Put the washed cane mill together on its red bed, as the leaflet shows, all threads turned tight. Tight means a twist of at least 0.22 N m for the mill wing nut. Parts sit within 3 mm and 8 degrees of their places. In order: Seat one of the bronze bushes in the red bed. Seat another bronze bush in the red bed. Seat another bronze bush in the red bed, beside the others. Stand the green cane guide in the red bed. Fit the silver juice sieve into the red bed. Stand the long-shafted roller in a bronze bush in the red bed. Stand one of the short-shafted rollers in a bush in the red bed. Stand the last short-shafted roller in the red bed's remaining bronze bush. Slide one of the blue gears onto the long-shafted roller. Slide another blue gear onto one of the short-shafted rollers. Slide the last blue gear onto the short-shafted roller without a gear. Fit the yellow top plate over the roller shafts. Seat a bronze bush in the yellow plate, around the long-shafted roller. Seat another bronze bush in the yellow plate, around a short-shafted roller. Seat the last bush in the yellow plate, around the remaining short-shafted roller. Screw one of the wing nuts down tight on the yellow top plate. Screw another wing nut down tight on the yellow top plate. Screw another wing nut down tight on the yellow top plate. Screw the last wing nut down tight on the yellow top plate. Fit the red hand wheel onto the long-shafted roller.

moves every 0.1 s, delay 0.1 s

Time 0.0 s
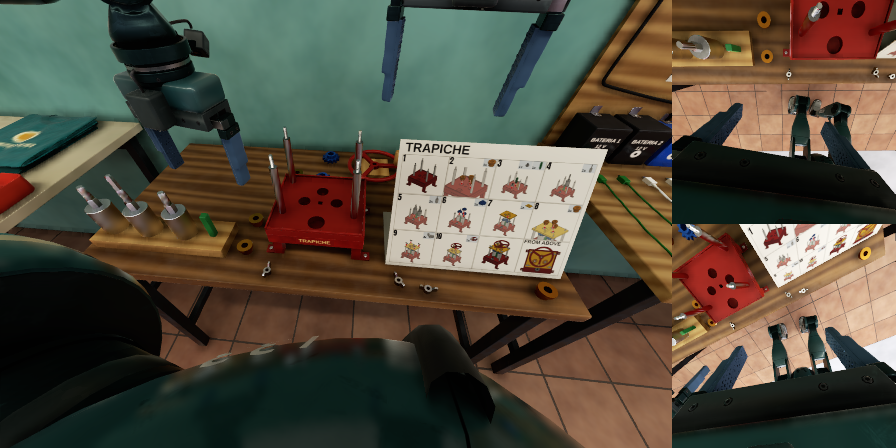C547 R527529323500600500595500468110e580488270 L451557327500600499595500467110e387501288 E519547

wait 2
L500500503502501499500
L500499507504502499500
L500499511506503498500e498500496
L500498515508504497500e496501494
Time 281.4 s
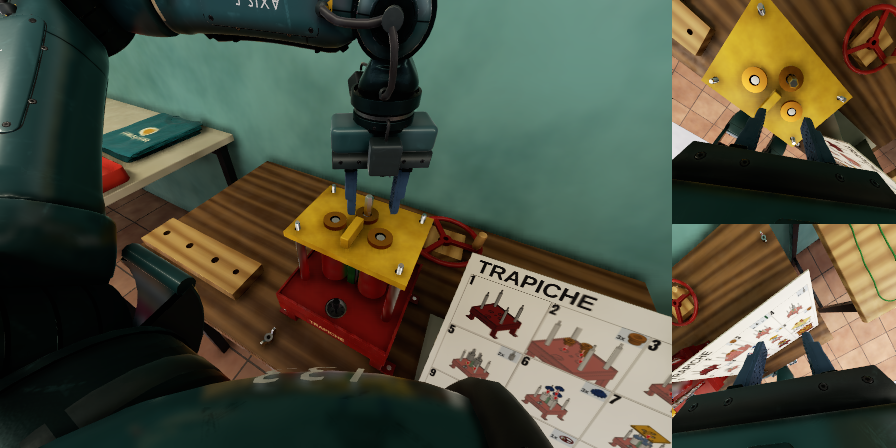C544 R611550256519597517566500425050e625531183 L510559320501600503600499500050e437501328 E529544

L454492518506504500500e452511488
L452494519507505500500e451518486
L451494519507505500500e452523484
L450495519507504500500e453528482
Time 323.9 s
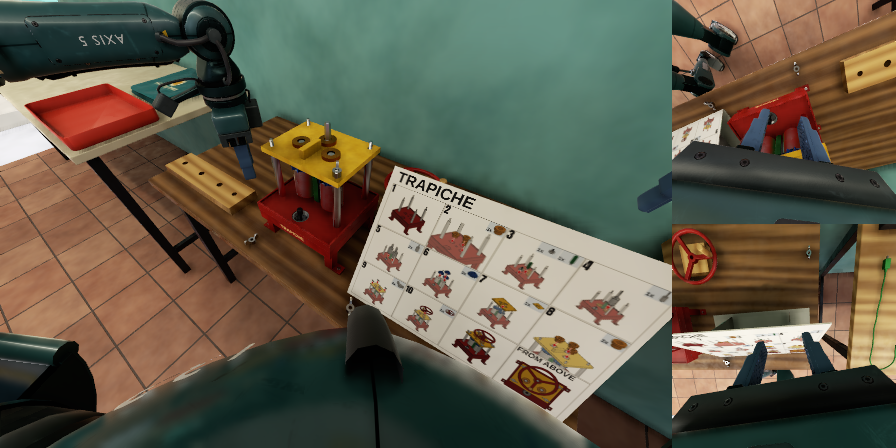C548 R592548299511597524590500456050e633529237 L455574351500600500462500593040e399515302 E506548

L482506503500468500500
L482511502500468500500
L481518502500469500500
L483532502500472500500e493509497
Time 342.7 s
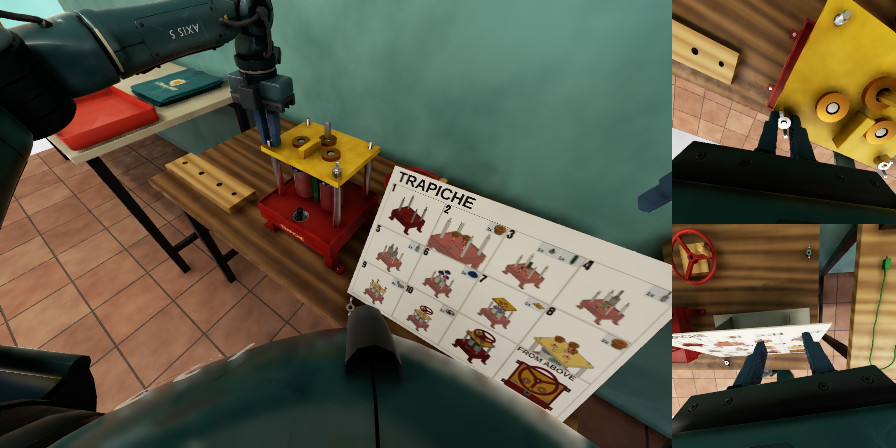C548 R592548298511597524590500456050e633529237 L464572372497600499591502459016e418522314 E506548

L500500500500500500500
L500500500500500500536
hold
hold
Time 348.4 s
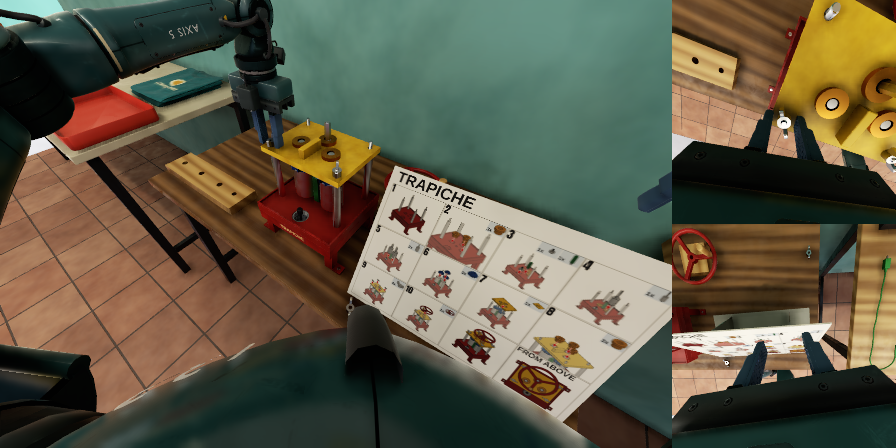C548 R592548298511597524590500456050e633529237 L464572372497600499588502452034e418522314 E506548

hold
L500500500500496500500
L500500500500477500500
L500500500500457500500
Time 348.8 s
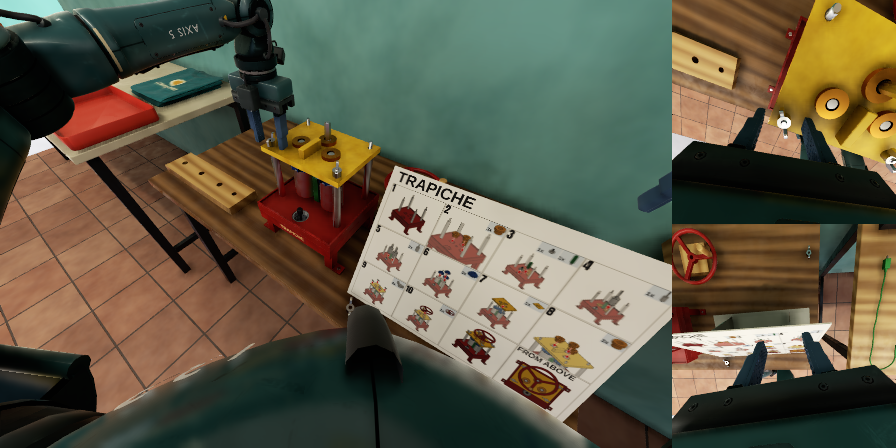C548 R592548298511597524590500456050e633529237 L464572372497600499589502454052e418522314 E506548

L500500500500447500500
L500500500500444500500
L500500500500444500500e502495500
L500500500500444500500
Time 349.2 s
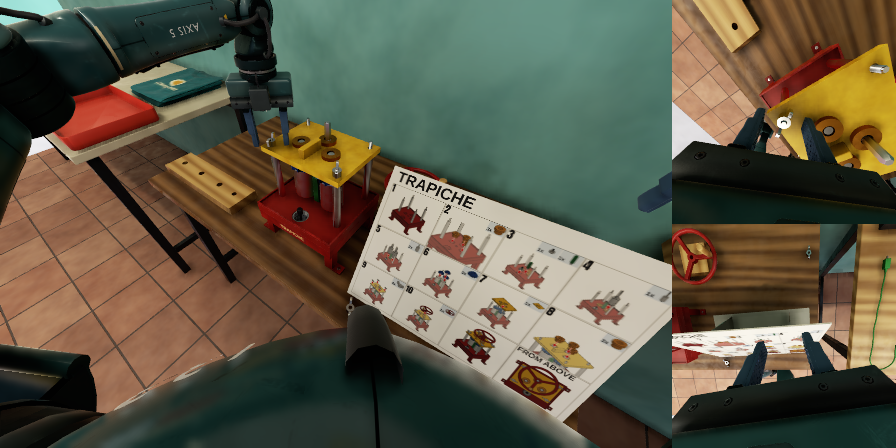C548 R592548298511597524590500456050e633529237 L464572372498600498597503524052e418521314 E506548

L500500500500444500500
L500500500500445500500
L499500500500445500500
L500500500500445500500
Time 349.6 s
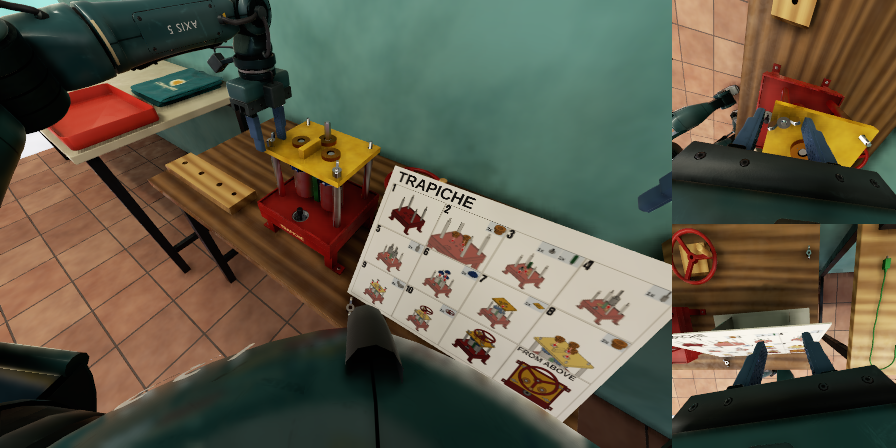C548 R592548298511597524590500456050e633529237 L464572372499600497548503588052e419520314 E506548

L500500500500444500500e499494498
L500500500500444500500
L500500500500445500500
L500500500500445499500
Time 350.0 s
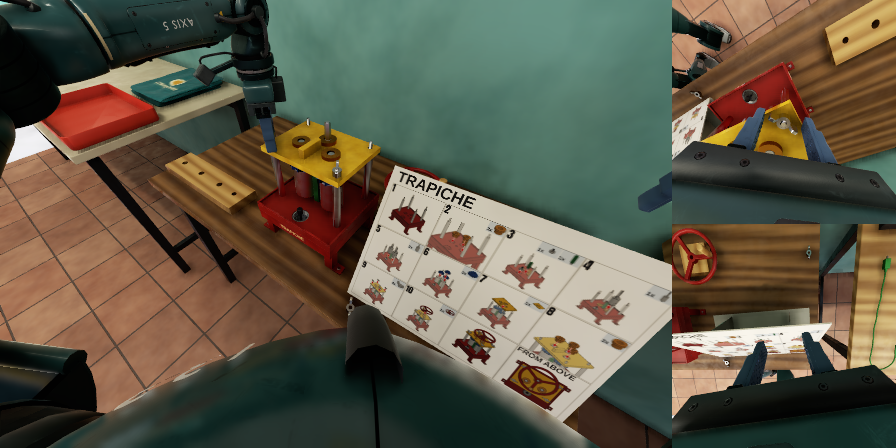C548 R592548298511597524590500456050e633529237 L464572372501600497468503595052e418518313 E506548

L500500500500445500500
L500500500500444500500e500491497
L501500500500444500500
L500500500500445500500
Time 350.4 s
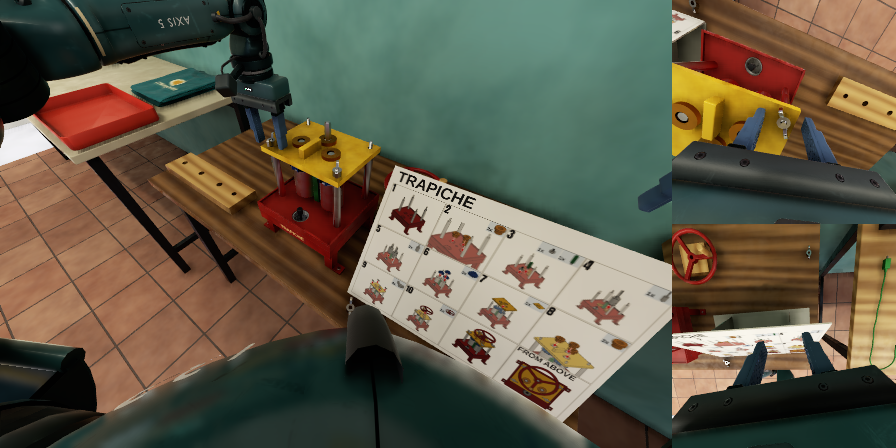C548 R592548298511597524590500456050e633529237 L464572372502600499409502541052e417515312 E506548

L500500500500445500500
L500500500500444500500
L500500500499444500500
L500500500499444500500
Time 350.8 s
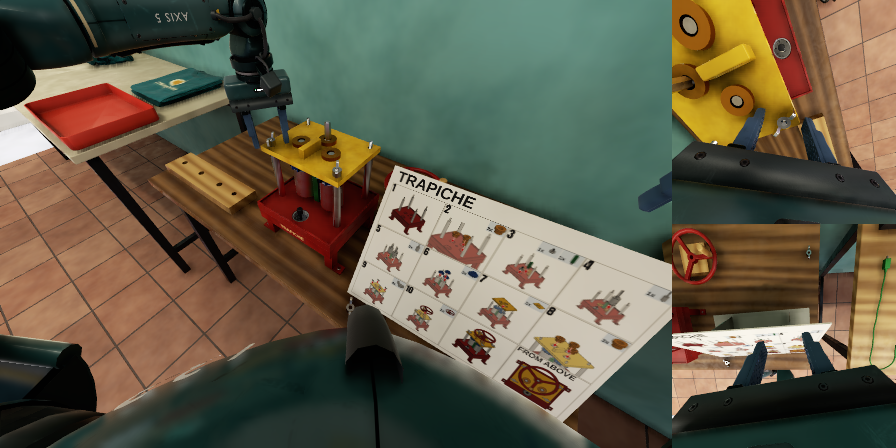C548 R592548298511597524590500456050e633529237 L464572372501600501408502460052e418513311 E506548

L500499500500445500500e505490498
L500500499500445500500
L500500500500445500500
L500500500500445500500
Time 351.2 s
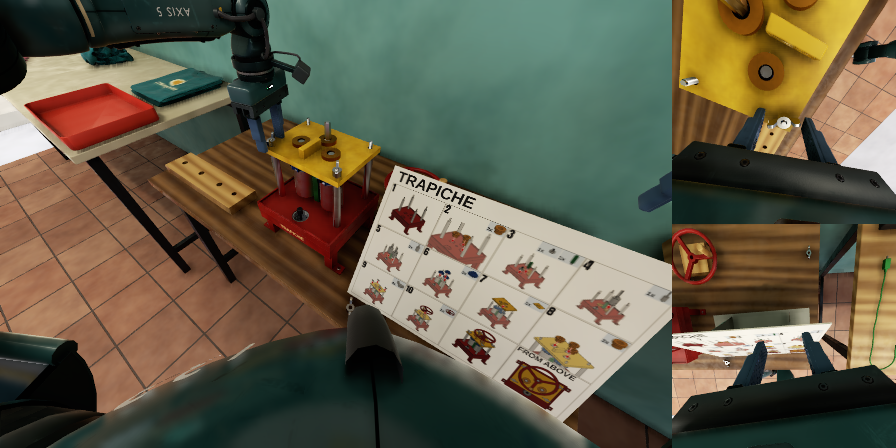C548 R592548299511597524590500456050e633529237 L464572372500600502467501405052e419509310 E506548

L500500500500445500500
L500500500500448500460
L500500500499467500460
L500500500499488500460
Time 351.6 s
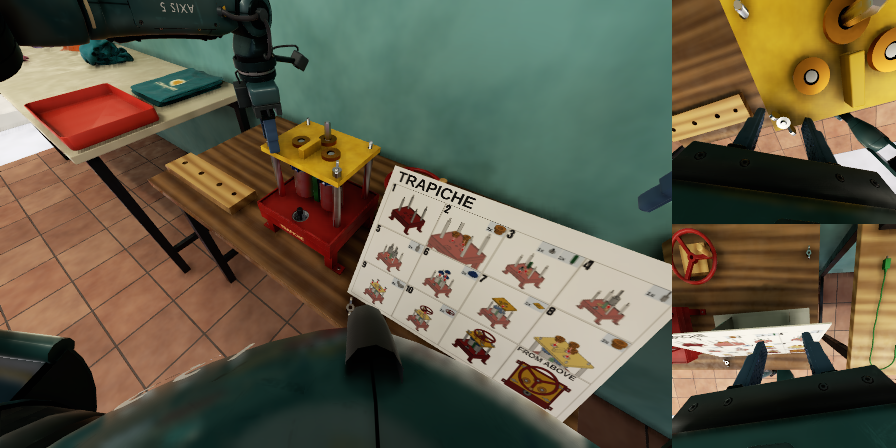C548 R592548298511597524590500456050e633529237 L464572372498600501546502411051e422507310 E506548

L500500500500498500465
hold
hold
hold
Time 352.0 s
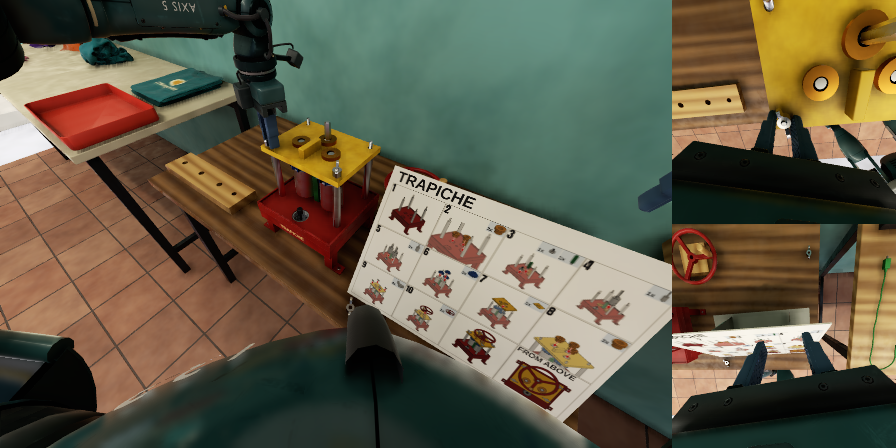C548 R592548298511597524590500456050e633529237 L464572372498600500555501417017e422507310 E506548

hold
L500500500500504500500
L500500500500524500500
L500500500500545500500
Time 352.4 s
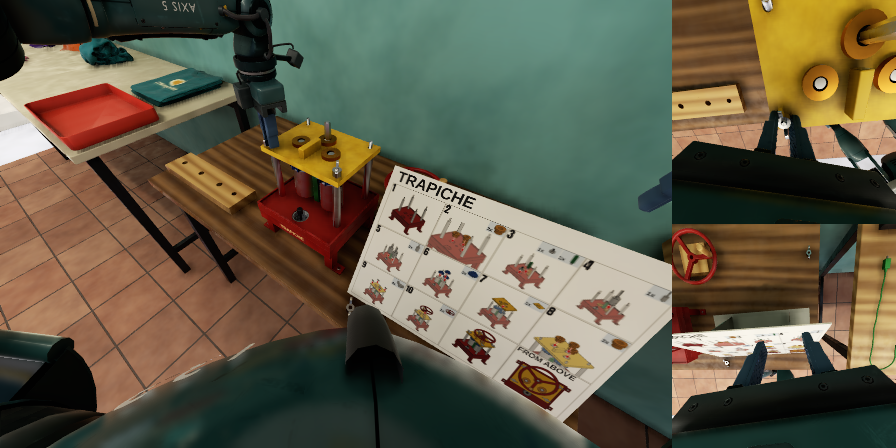C548 R592548298511597524590500456050e633529237 L464572372498600500553501415016e422507310 E506548

L500500500500554500500
L500500500501556500500e495503500
L500500500501556500500
L500500500500556500500
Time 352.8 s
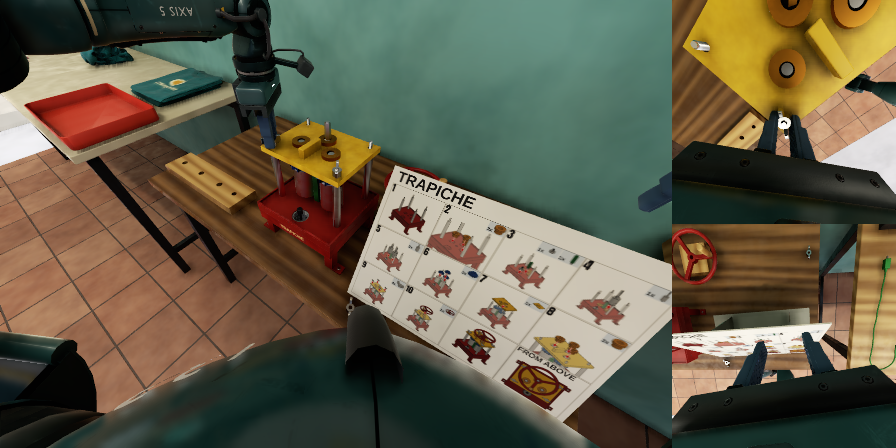C548 R592548298511597524590500456050e633529237 L464572372499600501482501402016e420509310 E506548

L500500500500557500500
L500500500500556499500
L500500500500556499500
L500500500501557499500
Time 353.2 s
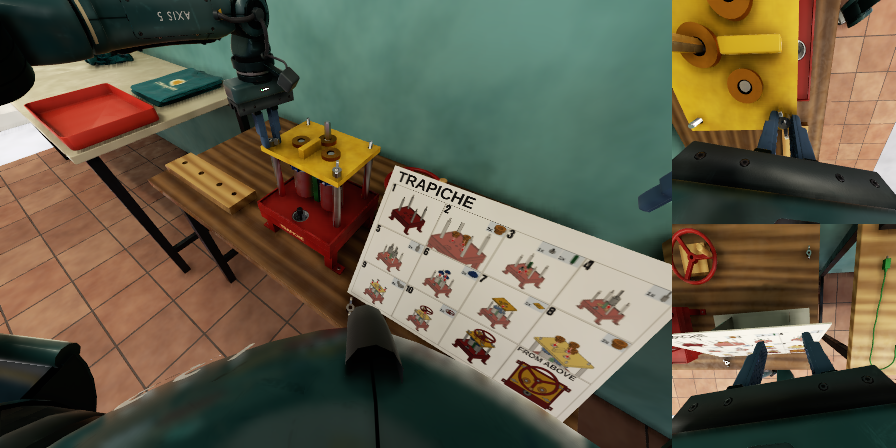C548 R592548298511597524590500456050e633529237 L464572372501600500415501447016e418512311 E506548

L500500500501556499500
L500500500500556499500e499504501
L500500500500556500500
L500500500500556500500
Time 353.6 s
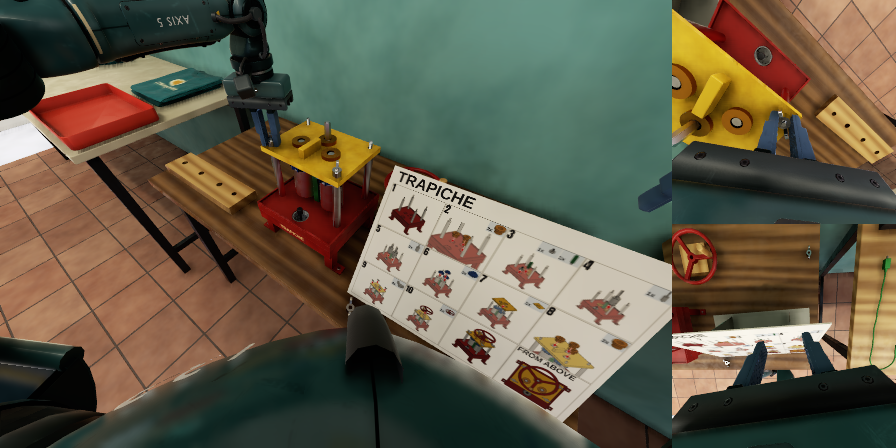C548 R592548298511597524590500456050e633529237 L464572372502600499404502527016e417515312 E506548

L500500500500556499500
L500500500500557499500
L500500500500556500500
L500500500500556500500
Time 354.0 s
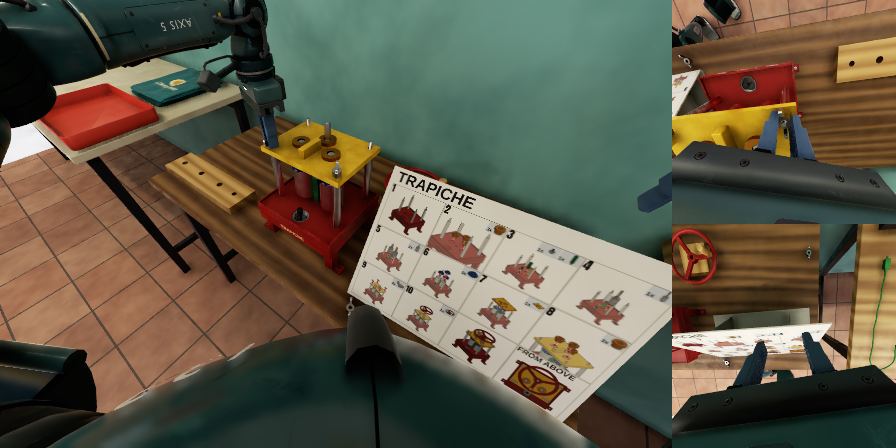C548 R592548298511597524590500456050e633529237 L464572372502600498456503590016e417518313 E506548

L500500500500556500500
L500500500500557500500e503500501
L500500500500556500500
L500500500500556500500
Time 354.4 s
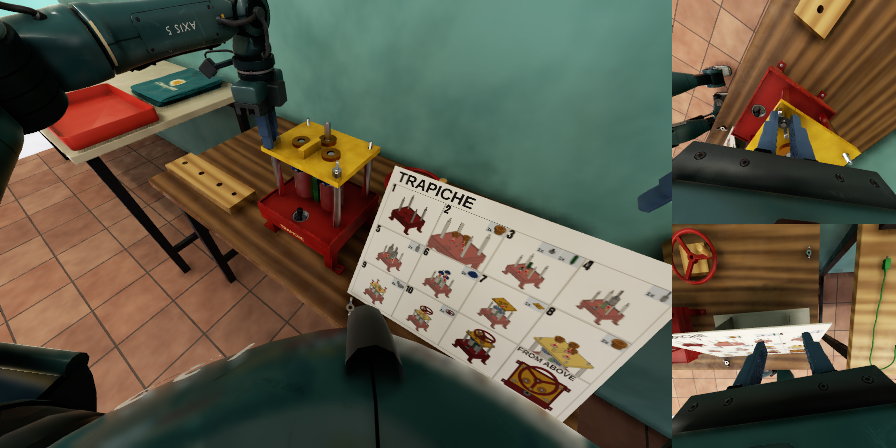C548 R592548298511597524590500456050e633529237 L464572372500600497538503593016e418519313 E506548

L500500500500556500500
L500500500500556500500
L500500500500557500500
L500500500500553500500
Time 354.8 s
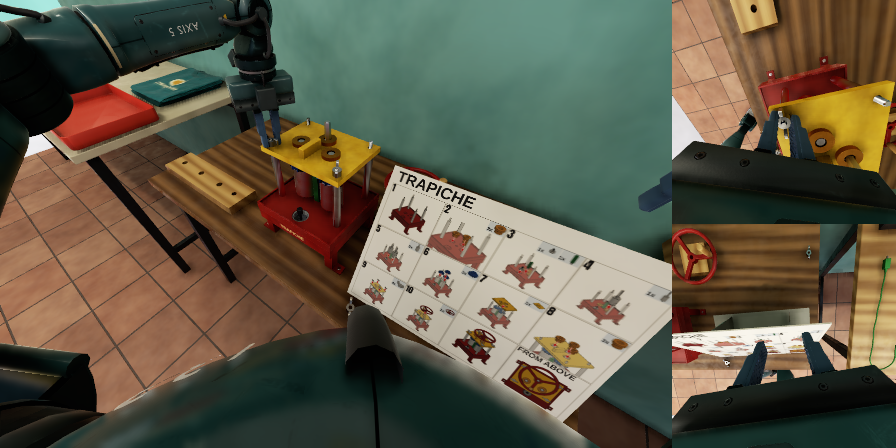C548 R592548298511597524590500456050e633529237 L464572372498600497594503535016e418521314 E506548

L500500500500534500500
hold
hold
L500500500500502501500
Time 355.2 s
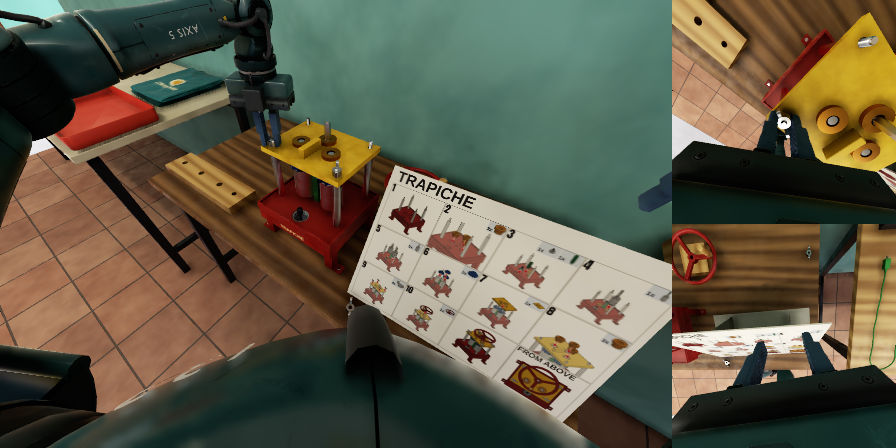C548 R592548299511597524590500456050e633529237 L464572372498600498599502487017e418522314 E506548

L500500500500502501517
hold
hold
hold
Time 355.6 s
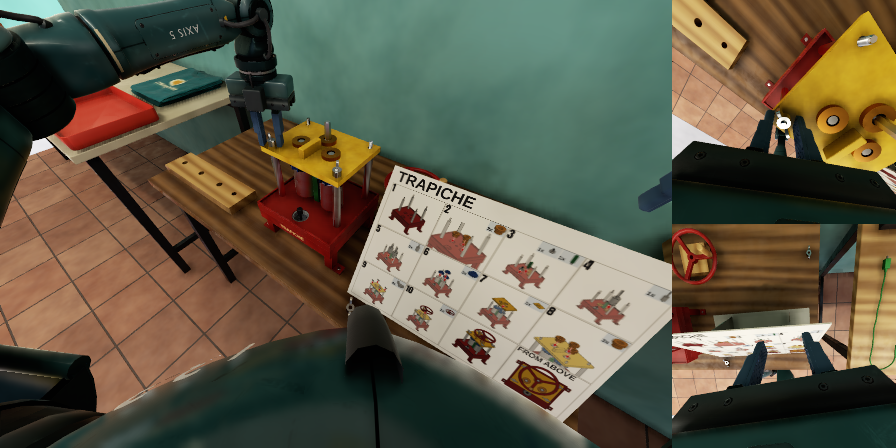C548 R592548298511597524590500456050e633529237 L464572372498600498599502485032e418522314 E506548

hold
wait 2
Re500497497
hold
Re499492495
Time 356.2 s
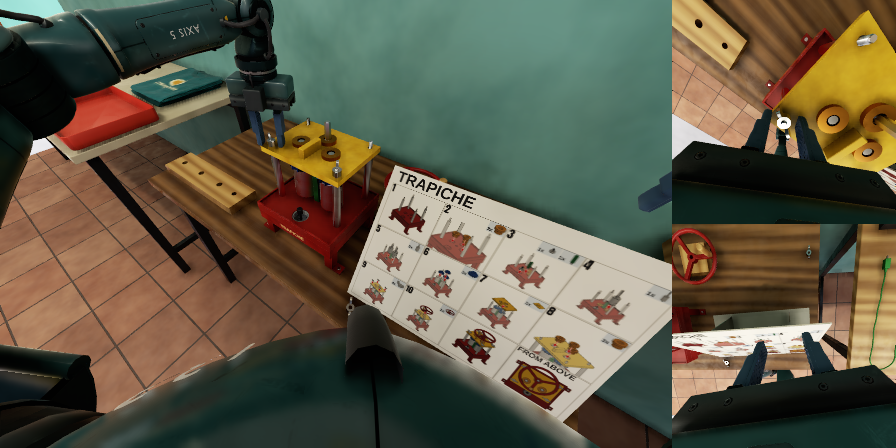C548 R592548298511597524590500456050e633529237 L464572372497600498599503485034e418522314 E506548

hold
Re499492495
hold
Re499493495
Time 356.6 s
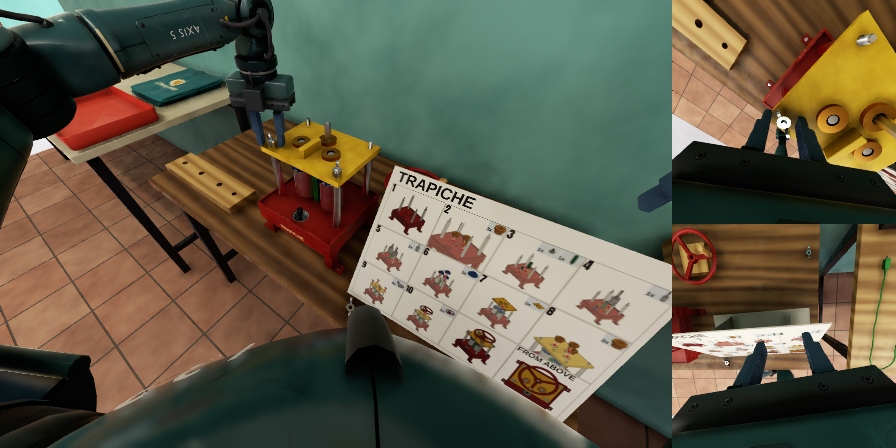C548 R592548298511597523590500456050e633526235 L464572372497600498599502485034e418522314 E506548

R499501500
Re499493495
Re498491495
Re498490493
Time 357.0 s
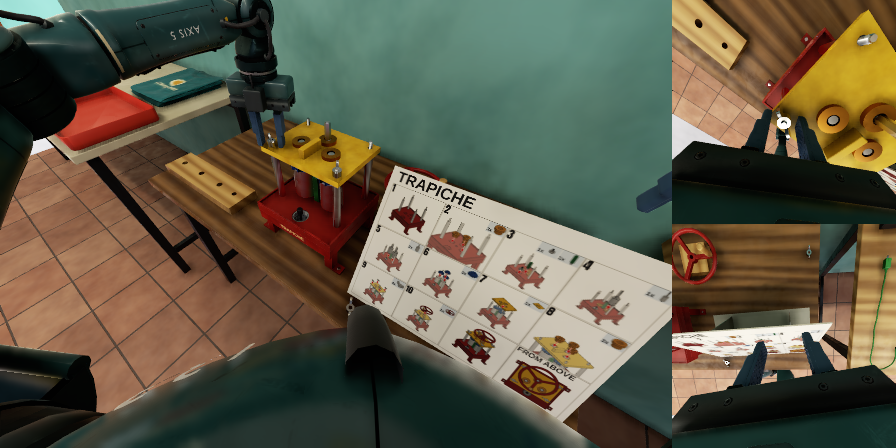C548 R592548298511597523590500456050e633523233 L464572372497600498599502485034e418522314 E506548

hold
hold
Re500497497
hold
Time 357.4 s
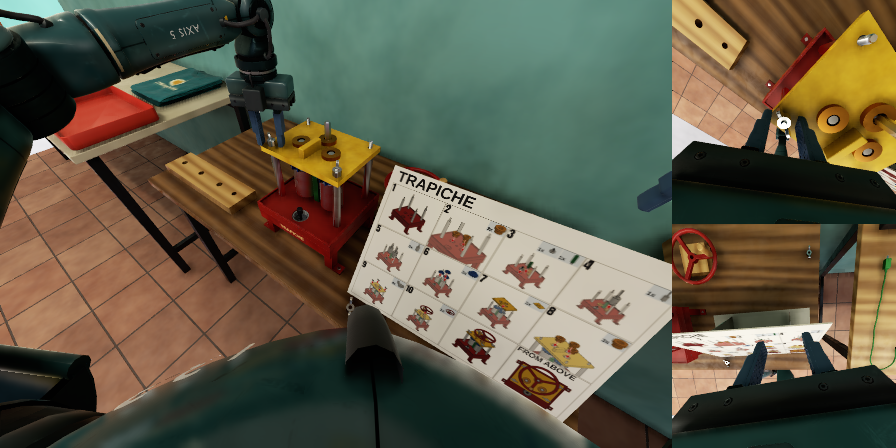C548 R592548298511597524590500456050e632521232 L464572372497600498599502485034e418522314 E506548

hold
hold
R505506504500500500490 L500492500
R512512509500501501500e503514502 L499484499
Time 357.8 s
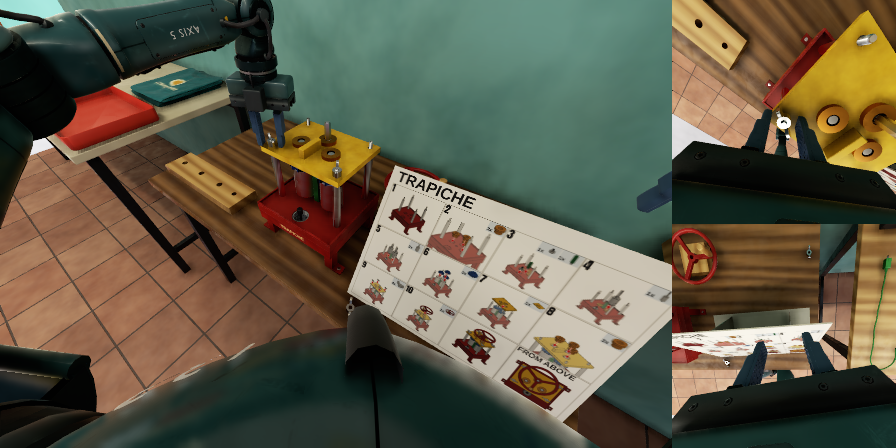C548 R592548298511597524590500456050e632520231 L464572372497600498599502485034e418522314 E506548

R519520514499502501500e504520505 L497482496
R525527517e503520503 L493486491501498500500
R529532521499502500500 L487489483502496500500e476490487
R532534522499503500500 L481490475504495500500
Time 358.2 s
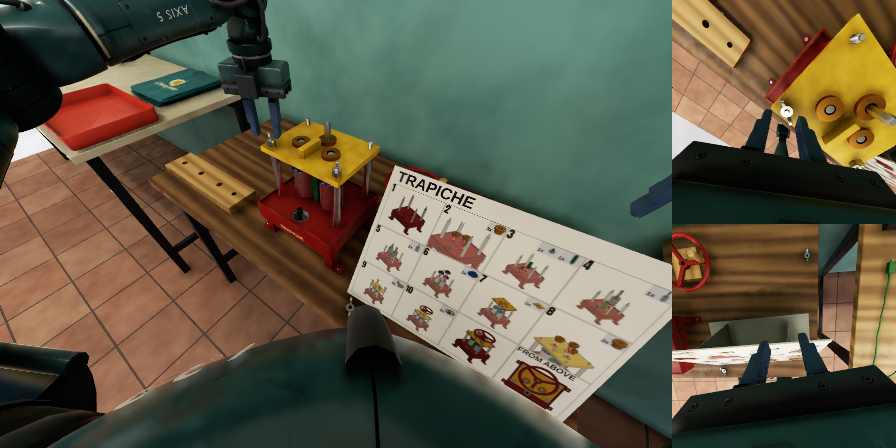C548 R600556304511597522589500455040e633527232 L462565370497600499599502486034e416519312 E506548

R533535523499503500500 L475489468505493500500
R533536524499503501500e501508507 L471489462505492501500
R533535524 L469488459505492501500
R533536523499502500500 L468488459505492500500
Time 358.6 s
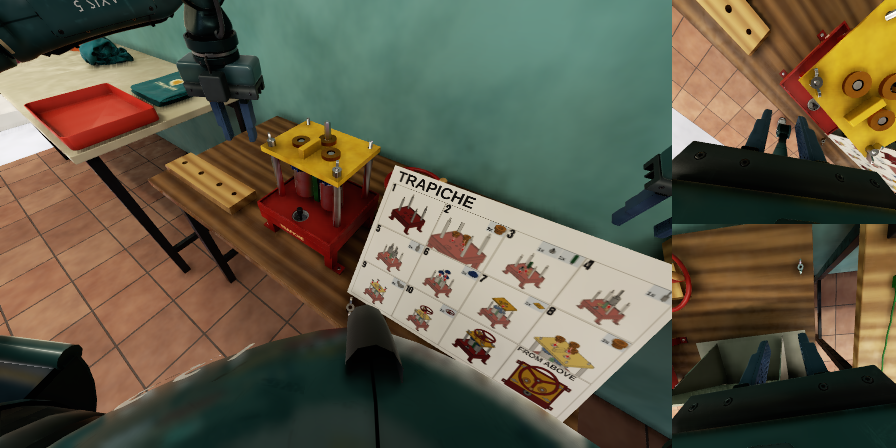C548 R614571314510598519587501451040e634530234 L453561357496600506600504496034e400516303 E506548

R533534523499503500500 L468488459505492499500
R532534524499503500500 L468487459505491500500
R533534524500503500500 L469487459506491500500
R533535524500503500500 L469488459506492499500
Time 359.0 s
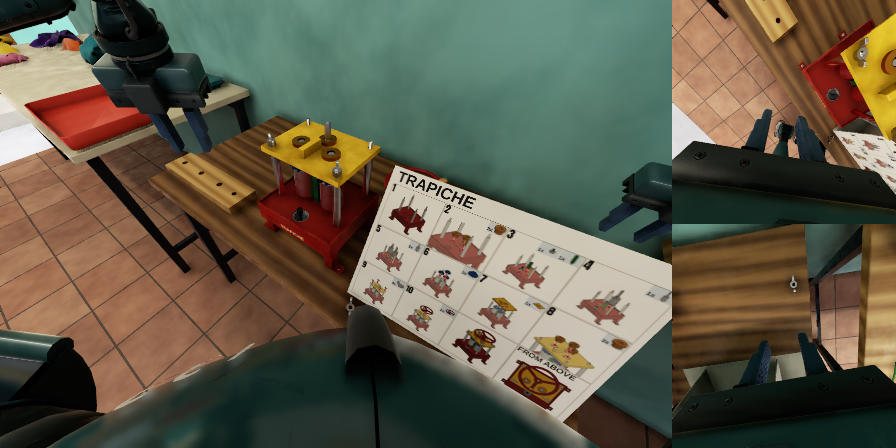C548 R628587324510598517585500448040e633530241 L439555339495599515600503508034e383518287 E506548

R533535524500503500500 L471489462505492499500
R531535523500502500500 L474490466504493499500
R526537520500502500500 L480492474503495500500
R520538515 L485494481502496500500
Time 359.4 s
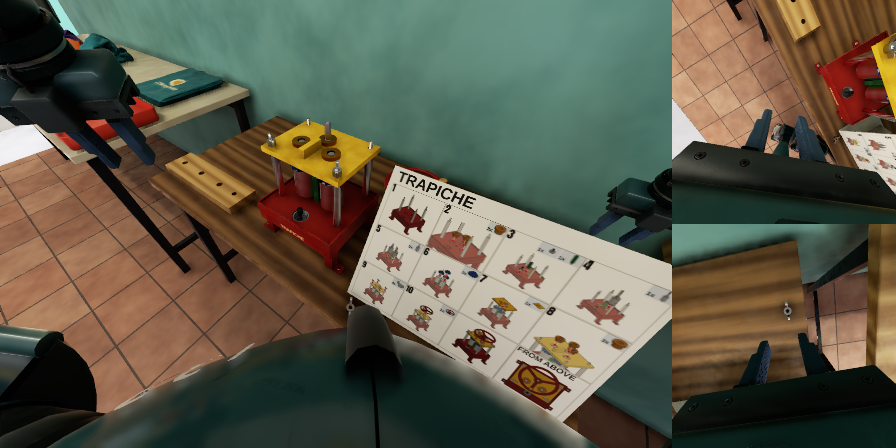C548 R641602334510598515583500444040e630530253 L427550323495597523598501520034e372524270 E506548

R511534509500501499500 L490496489
R504527505 L494497493500499500500
R501517503 L497499496500499500500
R500510501
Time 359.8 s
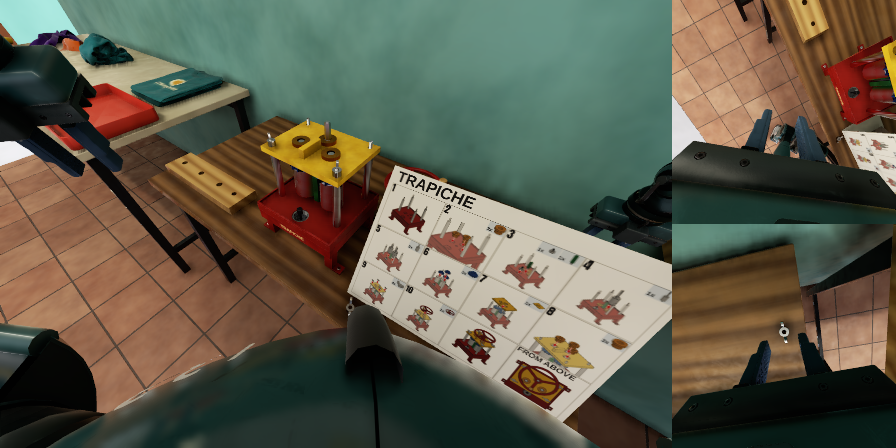C548 R647617339510599514582499443040e627536262 L422548317494597525597500524034e369527265 E506548

hold
R500501500
R500501500
hold
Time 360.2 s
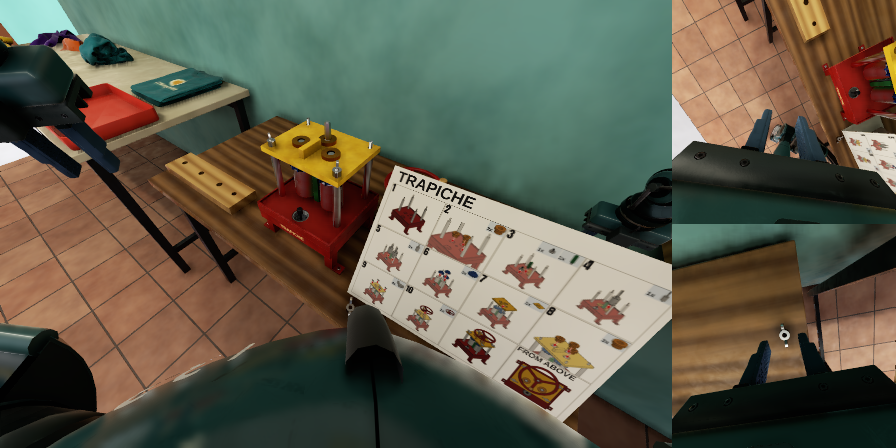C548 R647620339510598514582500443040e627537263 L422548316494597525597500524034e369528264 E506548

hold
hold
R500506500
R500513500
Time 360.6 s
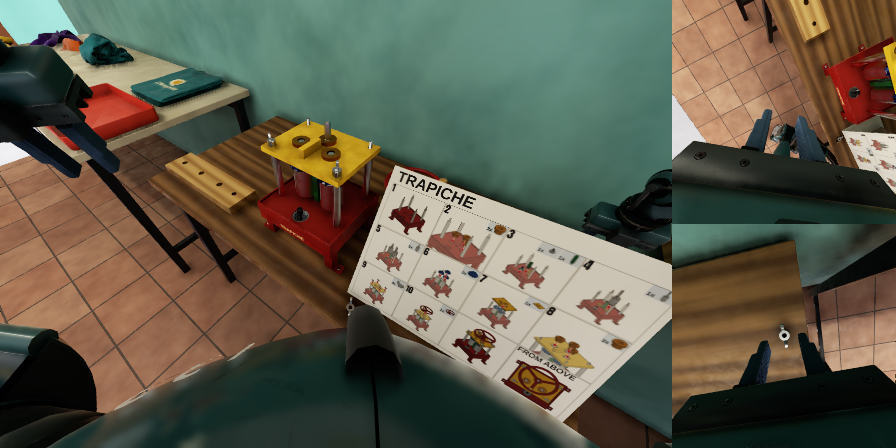C548 R647620339510598514582500443040e627537263 L422548316494597525597500524034e369528264 E506548

R500519501
R500521501
R500519500
R500514500
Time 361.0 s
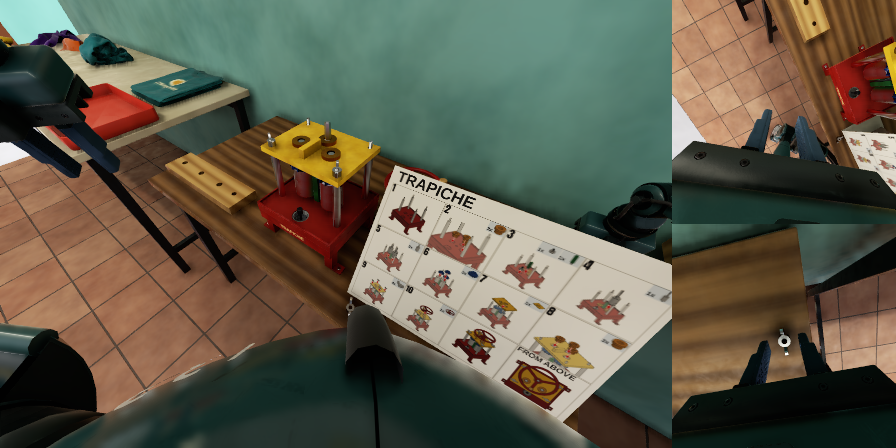C548 R647629339510598514582500443040e626540265 L422548316494597525597500524034e369528264 E506548

R499510500
R500507500
hold
hold
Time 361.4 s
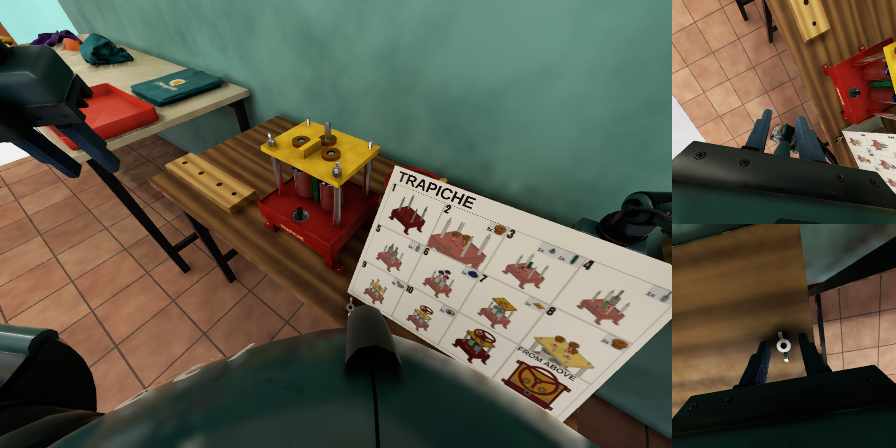C548 R647633339510598514582500443040e625543267 L422548316494597525597500524034e369528264 E506548

hold
R500500500500500500460
hold
hold
hold
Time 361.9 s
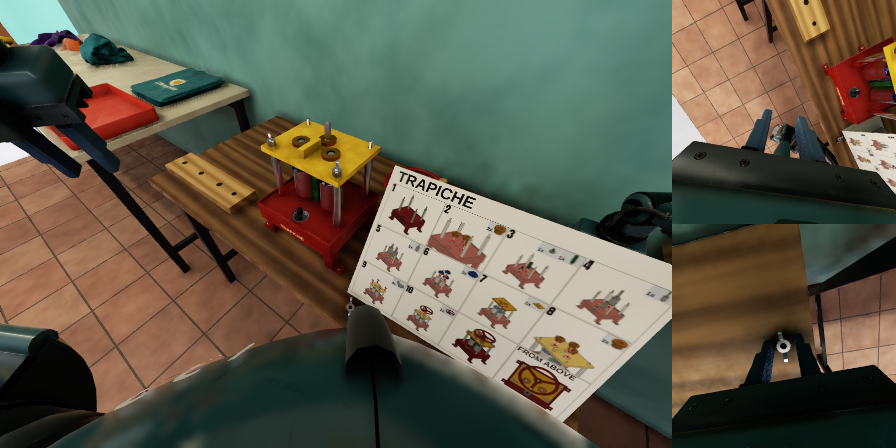C548 R647633339510598514582500443026e625543267 L422548316494597525597500524034e369528264 E506548

hold
hold
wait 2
R499491500
R498481500
